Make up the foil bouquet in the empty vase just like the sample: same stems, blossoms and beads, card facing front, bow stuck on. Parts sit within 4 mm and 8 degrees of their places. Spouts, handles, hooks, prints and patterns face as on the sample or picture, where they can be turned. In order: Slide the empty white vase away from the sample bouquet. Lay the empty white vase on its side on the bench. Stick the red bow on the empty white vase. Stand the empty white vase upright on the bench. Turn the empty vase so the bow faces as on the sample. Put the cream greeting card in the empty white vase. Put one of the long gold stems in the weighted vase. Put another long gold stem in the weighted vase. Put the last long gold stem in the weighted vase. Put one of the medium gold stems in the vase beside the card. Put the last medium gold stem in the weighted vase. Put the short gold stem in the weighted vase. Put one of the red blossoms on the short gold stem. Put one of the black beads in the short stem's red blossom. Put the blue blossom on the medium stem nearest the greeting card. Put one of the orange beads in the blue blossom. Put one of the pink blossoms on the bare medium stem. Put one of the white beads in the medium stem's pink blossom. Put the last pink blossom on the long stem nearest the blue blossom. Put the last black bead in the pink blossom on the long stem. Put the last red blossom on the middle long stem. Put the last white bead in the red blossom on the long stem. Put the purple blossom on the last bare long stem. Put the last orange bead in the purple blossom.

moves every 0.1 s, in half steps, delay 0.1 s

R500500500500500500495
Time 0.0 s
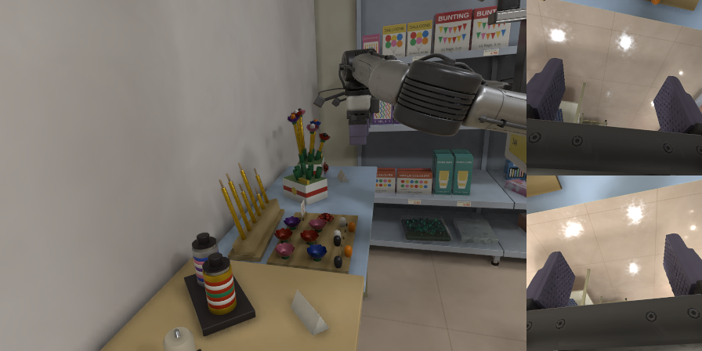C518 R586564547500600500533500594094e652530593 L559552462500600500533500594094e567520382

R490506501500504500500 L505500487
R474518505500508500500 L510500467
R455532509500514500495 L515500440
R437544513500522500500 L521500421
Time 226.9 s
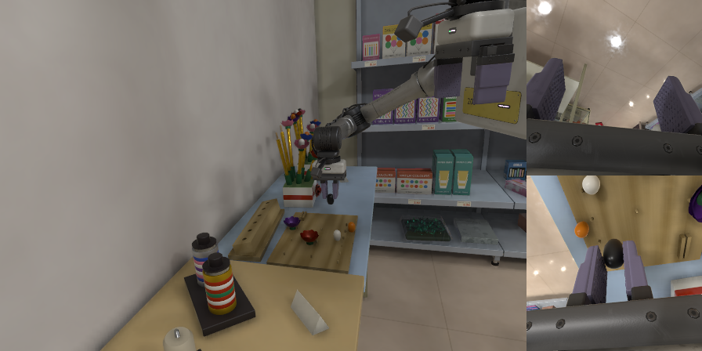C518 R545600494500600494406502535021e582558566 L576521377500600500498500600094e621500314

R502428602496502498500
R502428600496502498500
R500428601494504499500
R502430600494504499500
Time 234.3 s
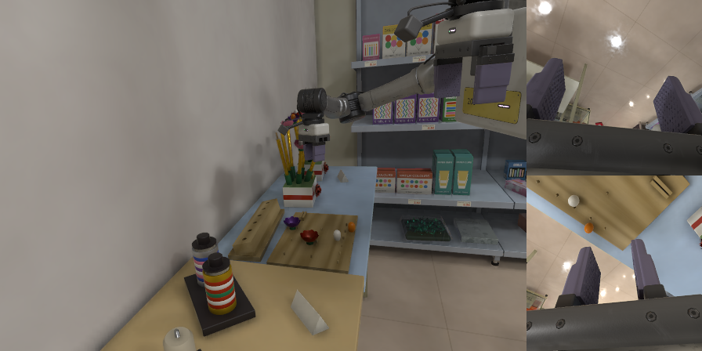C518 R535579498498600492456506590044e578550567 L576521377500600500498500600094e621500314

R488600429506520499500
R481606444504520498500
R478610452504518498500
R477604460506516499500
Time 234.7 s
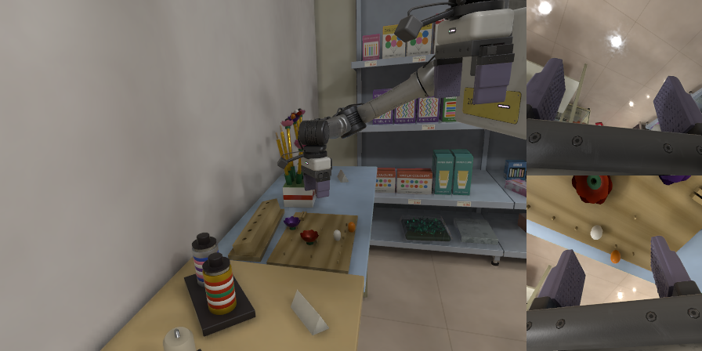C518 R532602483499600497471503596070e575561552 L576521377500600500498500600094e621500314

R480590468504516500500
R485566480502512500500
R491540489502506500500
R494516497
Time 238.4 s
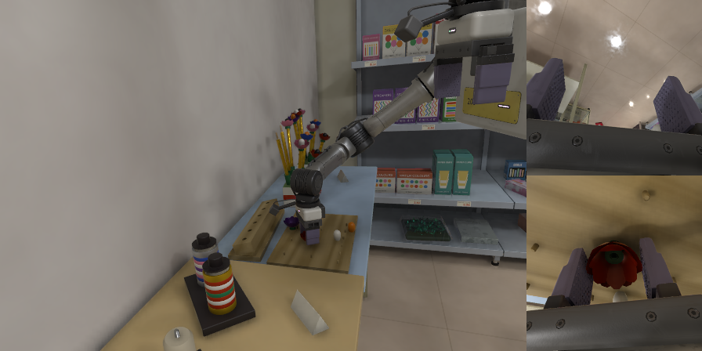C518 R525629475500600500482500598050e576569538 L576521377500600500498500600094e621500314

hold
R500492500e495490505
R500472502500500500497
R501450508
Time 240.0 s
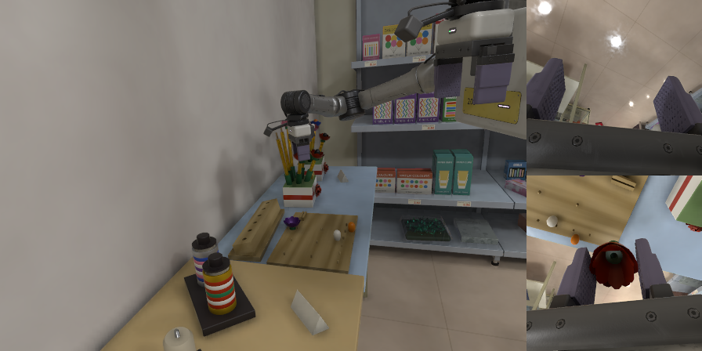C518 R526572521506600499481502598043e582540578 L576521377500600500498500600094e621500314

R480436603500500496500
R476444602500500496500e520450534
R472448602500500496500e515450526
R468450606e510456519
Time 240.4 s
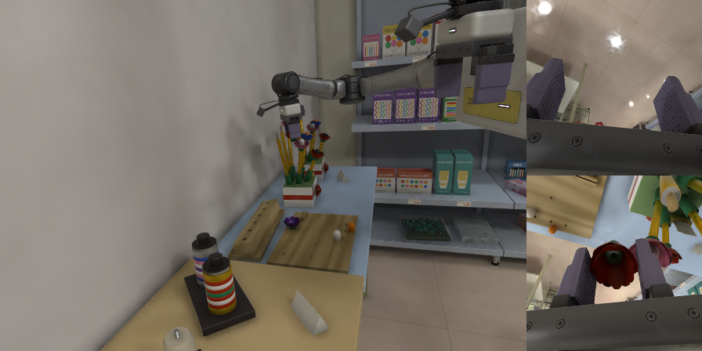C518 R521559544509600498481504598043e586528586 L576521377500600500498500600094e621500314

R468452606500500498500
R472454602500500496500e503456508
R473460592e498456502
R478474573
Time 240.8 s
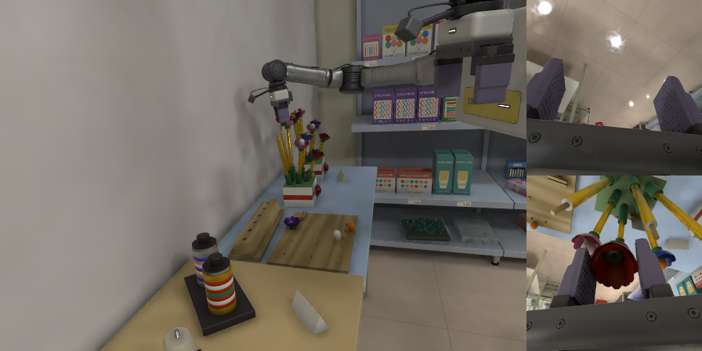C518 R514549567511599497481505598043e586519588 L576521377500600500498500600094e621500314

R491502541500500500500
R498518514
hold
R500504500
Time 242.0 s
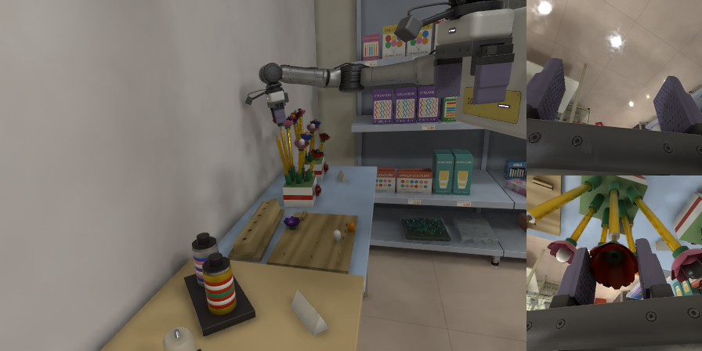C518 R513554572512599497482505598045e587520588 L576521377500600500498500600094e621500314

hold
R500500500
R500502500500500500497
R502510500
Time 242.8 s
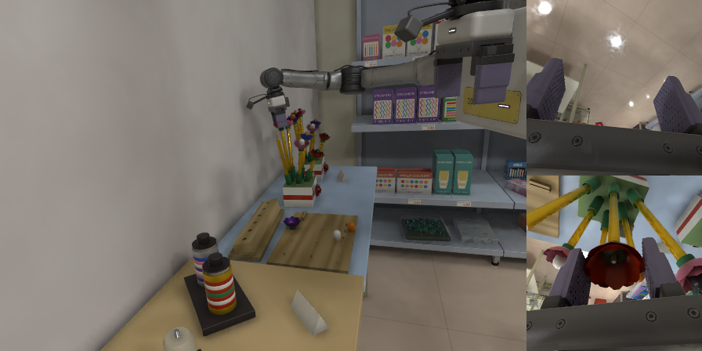C518 R513559572512599497482505598055e587522588 L576521377500600500498500600094e621500314

hold
hold
R500500500500500500513
hold
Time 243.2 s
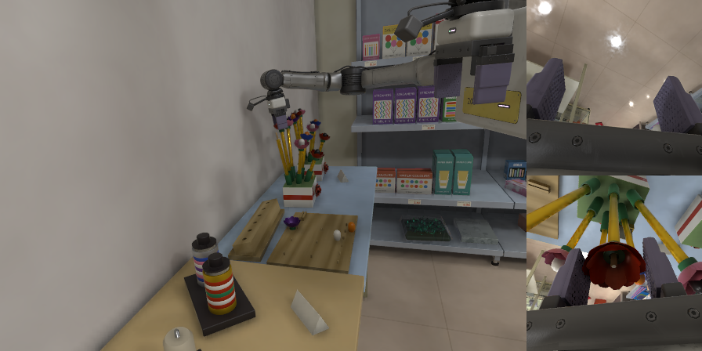C518 R513559572512599497482505598065e587523588 L576521377500600500498500600094e621500314

hold
hold
R498488500
R496468500
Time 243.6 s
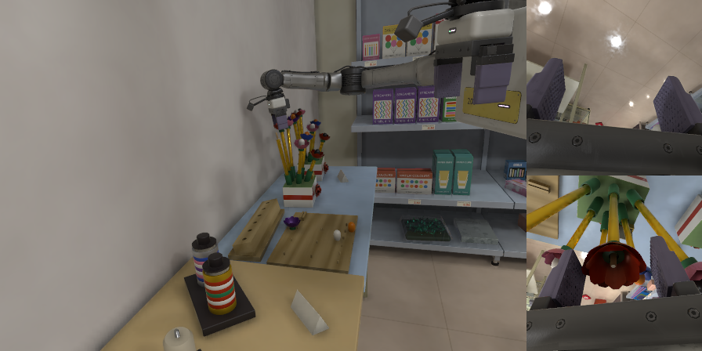C518 R513558572512599497482505598069e587522588 L576521377500600500498500600094e621500314

R500454484500500500497
R513450454500502502500
R525462425e505482505
R537482403500504502500e507482507
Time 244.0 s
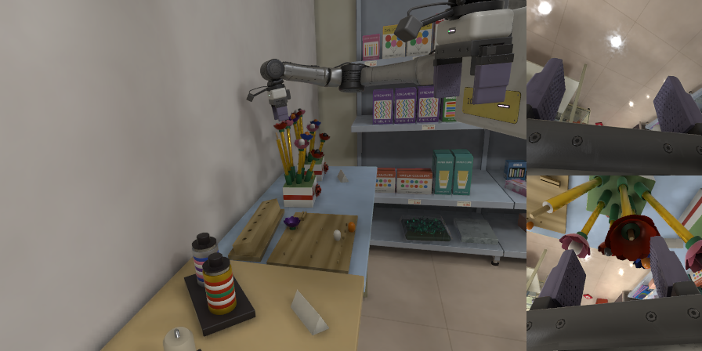C518 R516548563511599497483505598066e587519589 L576521377500600500498500600094e621500314

R538512397500504502497e504498504
R537546401500504502500e502518500
R533570407500504502497
R532582414500504502500
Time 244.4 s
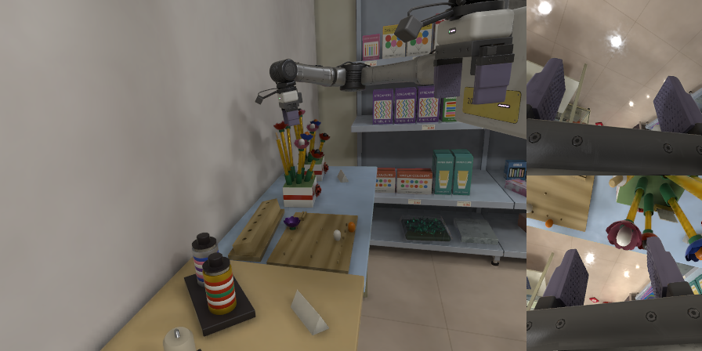C518 R524556542509600498486503599060e587521588 L576521377500600500498500600094e621500314

R532584416500502504497
R532584416500502504500
R530584416500504502497
R531582418500504502500
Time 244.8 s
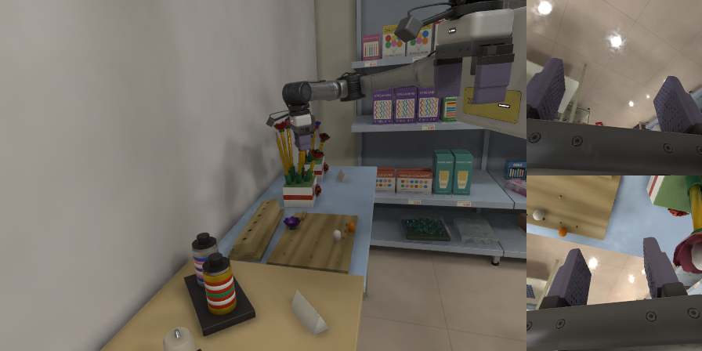C518 R531575523506600499488502599054e584531584 L576521377500600500498500600094e621500314

R531582418500502504497
R531582418500502504500
R531580418500504502497
R531582418500504502500
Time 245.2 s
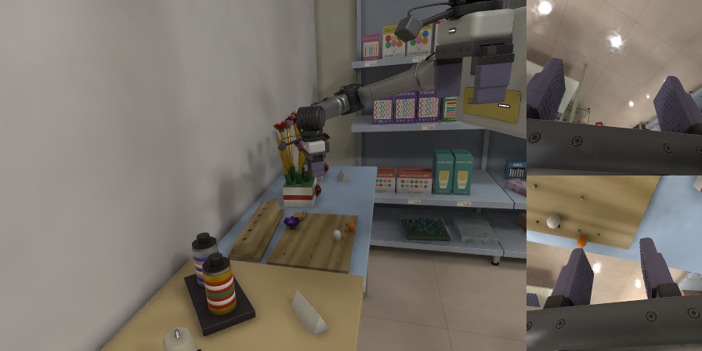C518 R538591508504600499490501600048e581539578 L576521377500600500498500600094e621500314

R531582420500504504497
R531582420
R529578422500502504497
R526572426500502504500
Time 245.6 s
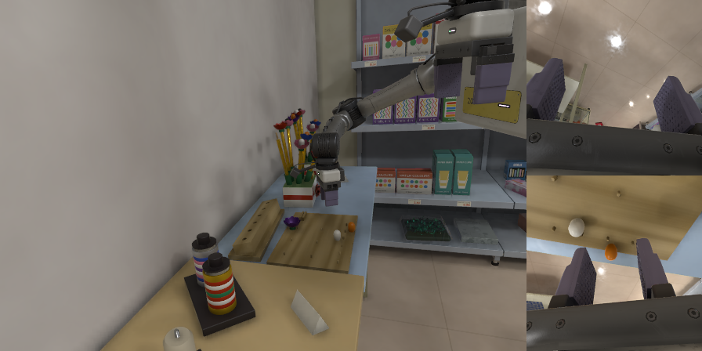C518 R545609490502600500493500600042e578551565 L576521377500600500498500600094e621500314

R521558441500502502497
R515540460500502502500
R509524477
hold
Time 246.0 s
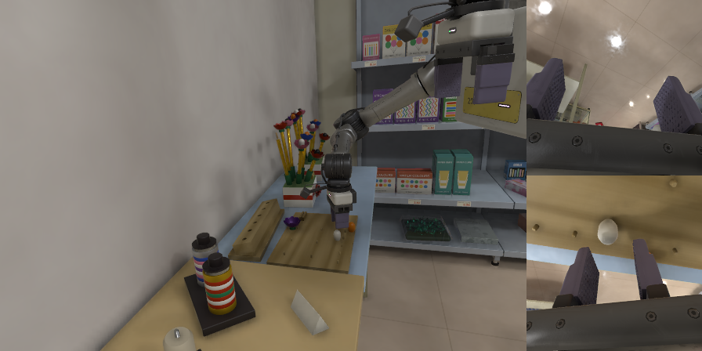C518 R550621478500600500494500600039e577561554 L576521377500600500498500600094e621500314

hold
hold
R500500500500500500497
R498502500
R490512499
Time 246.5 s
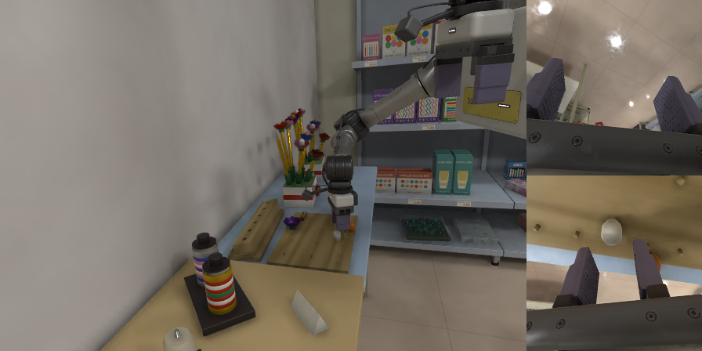C518 R549621478500600500494500600039e577561553 L576521377500600500498500600094e621500314

R482522500
R486526498
R494526499
R498516500
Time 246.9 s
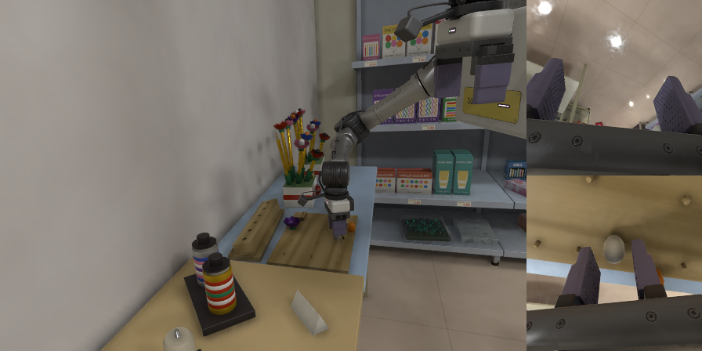C518 R547626477500600500494500600036e577563552 L576521377500600500498500600094e621500314

hold
hold
R500500500500500500497
hold
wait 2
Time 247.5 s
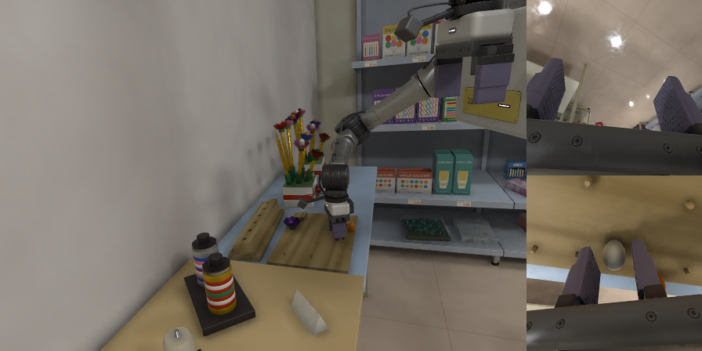C518 R547627477500600500494500600036e577564551 L576521377500600500498500600094e621500314

hold
R500500500500500500497
hold
R500500500500500500497
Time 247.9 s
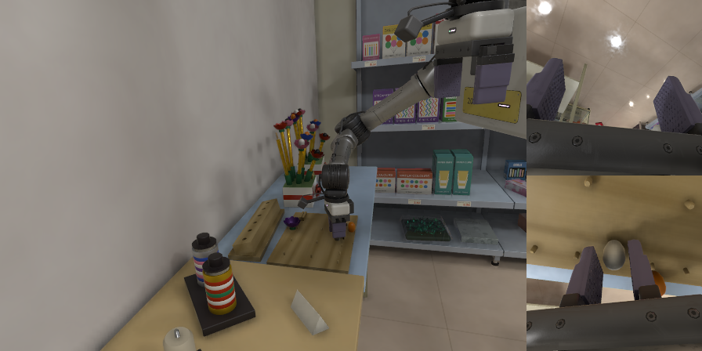C518 R547627477500600500494500600030e577564551 L576521377500600500498500600094e621500314

hold
R500500500500500500497
hold
R500500500500500500497
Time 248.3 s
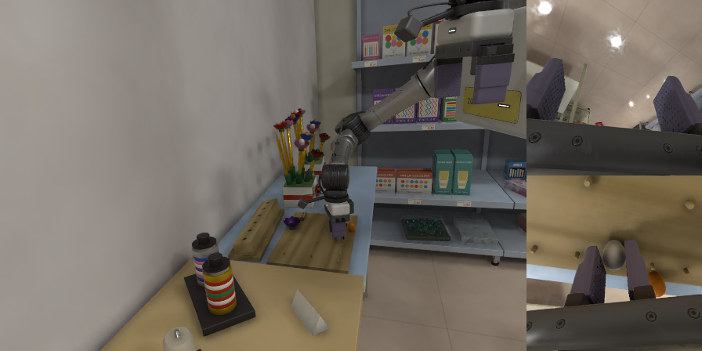C518 R547627477500600500494500600024e577564551 L576521377500600500498500600094e621500314

hold
R500500500500500500497
hold
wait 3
R500476502e493484507
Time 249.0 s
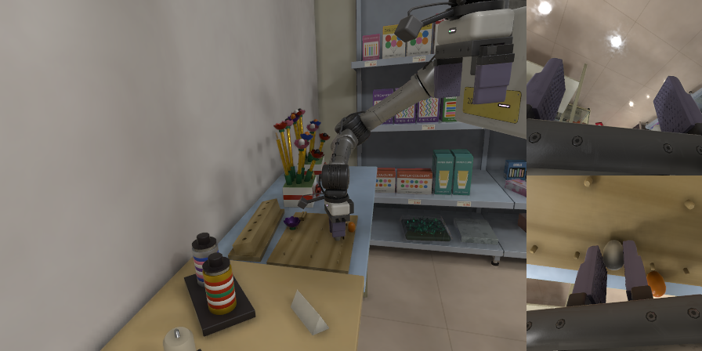C518 R547627477500600500494500600021e577564551 L576521377500600500498500600094e621500314

R498452504e488472516
R490436521
R485430542500500498500
R477424563
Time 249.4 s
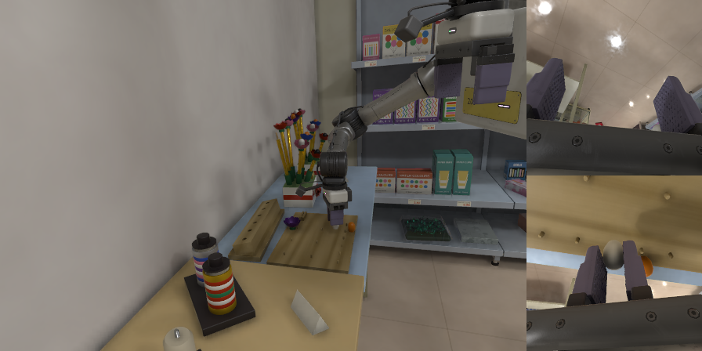C518 R545616480500600500494500600021e575559554 L576521377500600500498500600094e621500314

R471420580498500496500
R470420588
R470420588500500496500
R470420586
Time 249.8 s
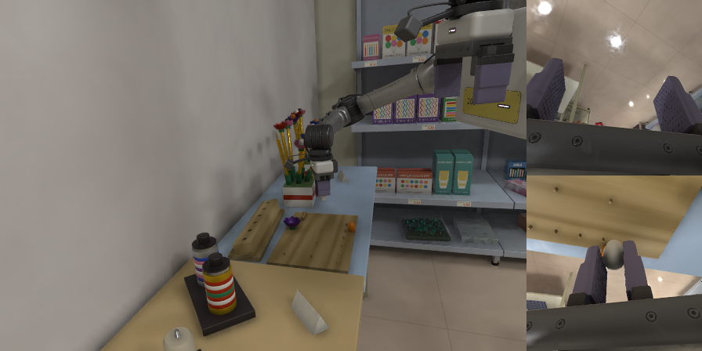C518 R538597500503600499494501600021e579545571 L576521377500600500498500600094e621500314

R470418584500500496500
R470418586500500496500e520444546
R470420586500500496500
R470420586500500496500
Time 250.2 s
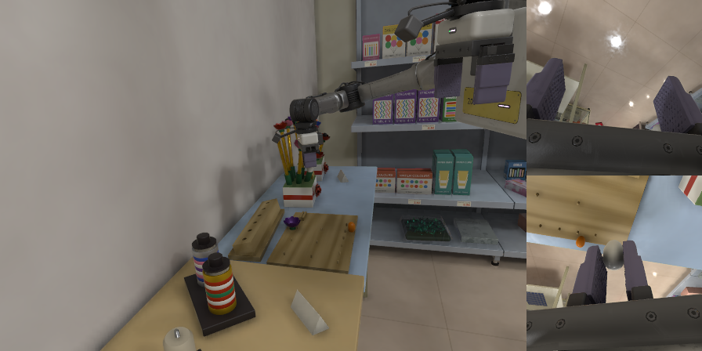C518 R532581517505600498494502600021e582537579 L576521377500600500498500600094e621500314

R470420586500500496500
R470418586
R470418586500500496500
R470420588
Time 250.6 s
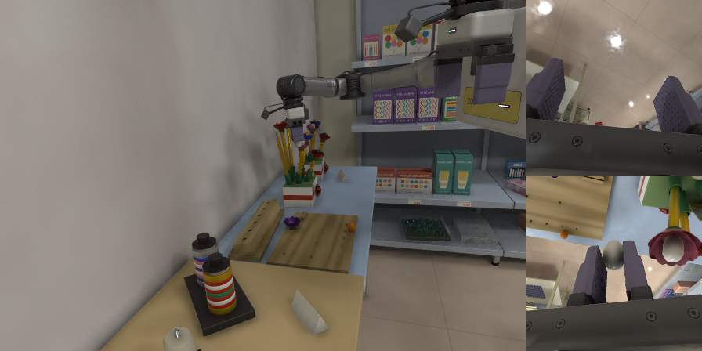C518 R524560539508600497494503600021e586525587 L576521377500600500498500600094e621500314

R468424588500500498500
R467434595500500496500
R466450601e498458502
R465472599502502498500e496456500
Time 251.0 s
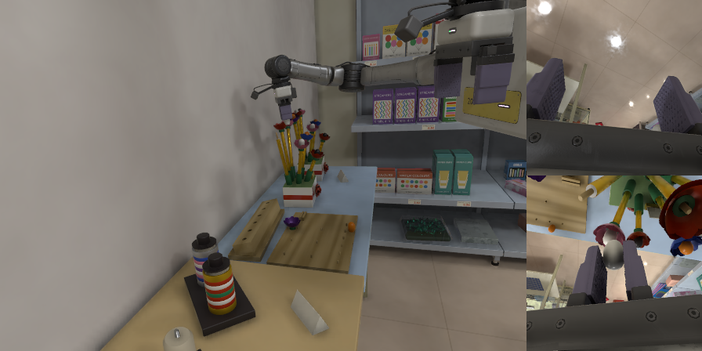C518 R516546559511599496494504600021e587517588 L576521377500600500498500600094e621500314

R468490590502502498500e493474495
R481510557e494496497
R493524523e500506500
R499520506
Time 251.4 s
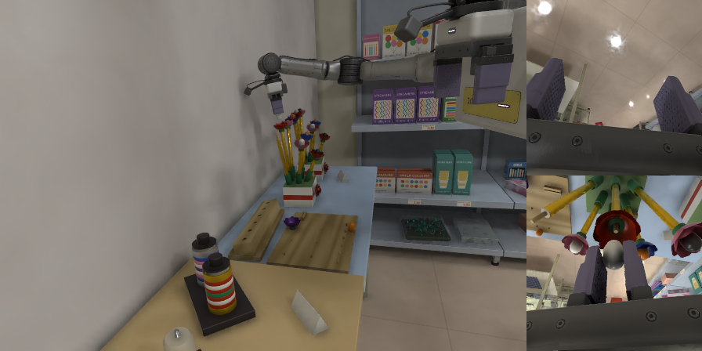C518 R512546573512599497495504600021e586514587 L576521377500600500498500600094e621500314

R500508502
hold
hold
R502508498
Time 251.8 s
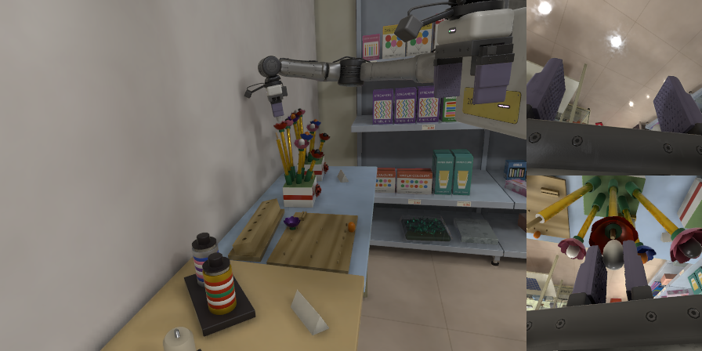C518 R512547573512599497495504600021e586514588 L576521377500600500498500600094e621500314

R502514498
R502518498500498502500
R502518498
R502518500500500500500
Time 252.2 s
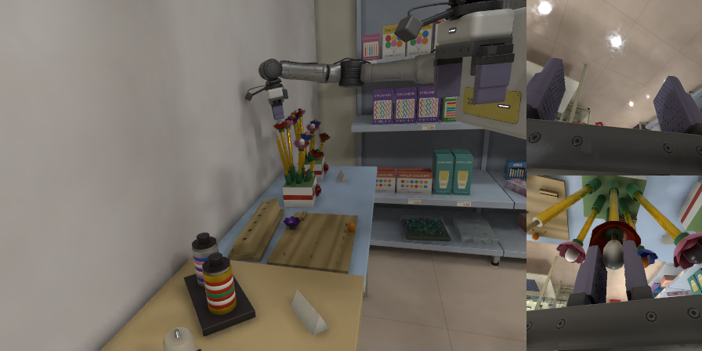C518 R512550572511599497494503600021e587516588 L576521377500600500498500600094e621500314

R502518500
R502520500
R504524500
R506528497
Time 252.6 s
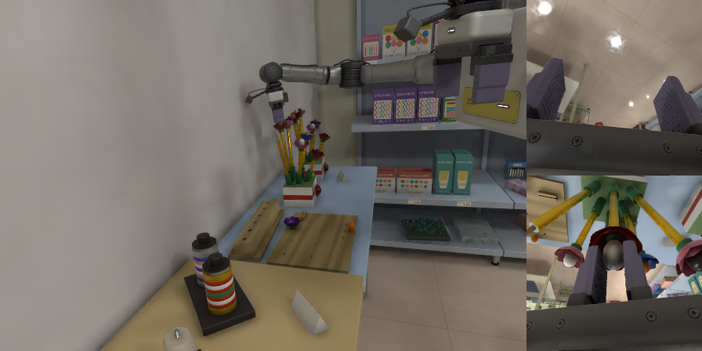C518 R512553573511599497494504600021e587517589 L576521377500600500498500600094e621500314

R508532497
R508530497
hold
hold
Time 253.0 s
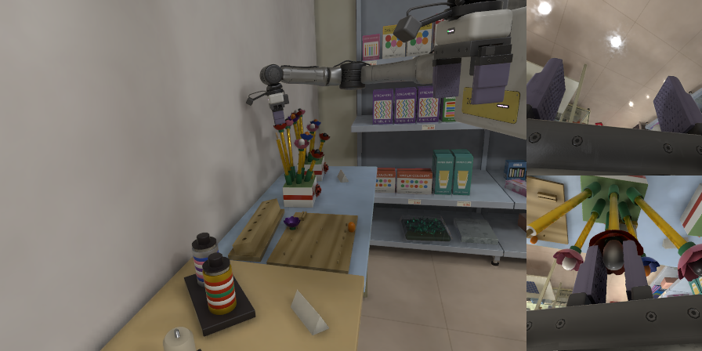C518 R512555572510599497494504600021e588518589 L576521377500600500498500600094e621500314

hold
R504502498500500500500
hold
hold
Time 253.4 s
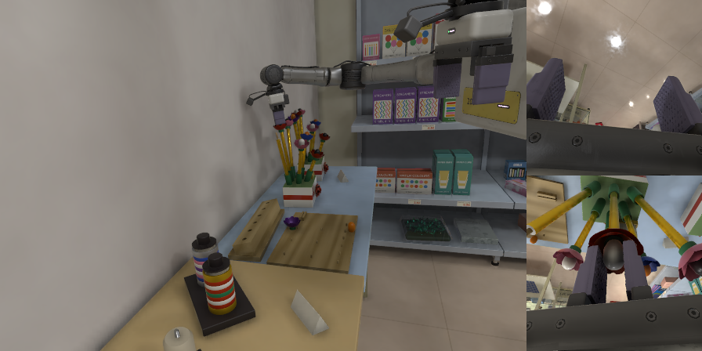C518 R513555572510599497494504600021e588518589 L576521377500600500498500600094e621500314

hold
hold
R500500500
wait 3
R500500500500500500510
hold
hold
